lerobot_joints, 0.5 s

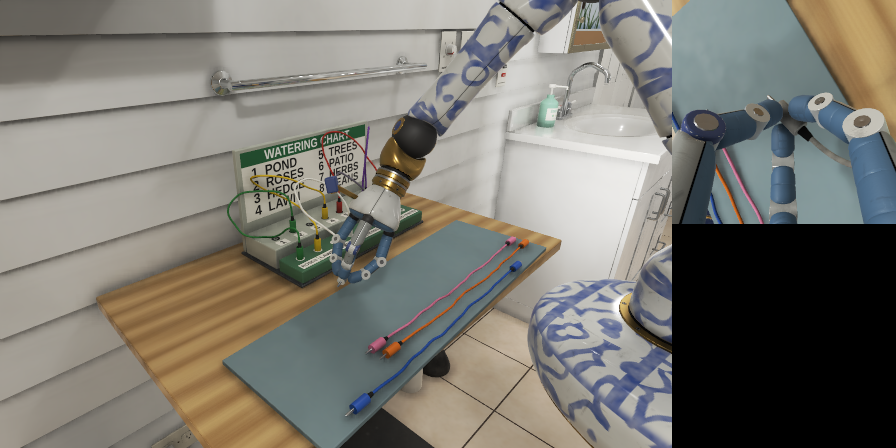R joints 0 33 23 115 45 35 33, 439 285 84, -7 60 -80, 59 -62 -52, 9, tips 0 -10 146, 12 6 147, -13 6 146. Torso joints 516. Base. Camera -53 631 446, 76 -50 -42, -56 -83 -1
{"j1.pos": 0.4, "j2.pos": 32.5, "j3.pos": 23.2, "j4.pos": 114.6, "j5.pos": 45.3, "j6.pos": 35.1, "j7.pos": 33.1, "grip.pos": 6, "thumb_x.pos": 0.0, "thumb_y.pos": -10.0, "thumb_z.pos": 145.6, "index_x.pos": 12.3, "index_y.pos": 5.6, "index_z.pos": 146.6, "middle_x.pos": -12.8, "middle_y.pos": 6.4, "middle_z.pos": 146.2, "t1.pos": 516.4, "forward.pos": 0.0, "left.pos": 0.0, "turn_left.pos": 0.0}

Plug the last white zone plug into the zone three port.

{"j1.pos": 26.6, "j2.pos": 41.1, "j3.pos": 37.9, "j4.pos": 118.2, "j5.pos": 70.9, "j6.pos": 24.3, "j7.pos": -3.4, "grip.pos": 0, "thumb_x.pos": 0.0, "thumb_y.pos": -8.9, "thumb_z.pos": 144.8, "index_x.pos": 5.6, "index_y.pos": 4.4, "index_z.pos": 144.1, "middle_x.pos": -5.9, "middle_y.pos": 5.1, "middle_z.pos": 143.2, "t1.pos": 516.3, "forward.pos": 0.0, "left.pos": 0.0, "turn_left.pos": 0.0}
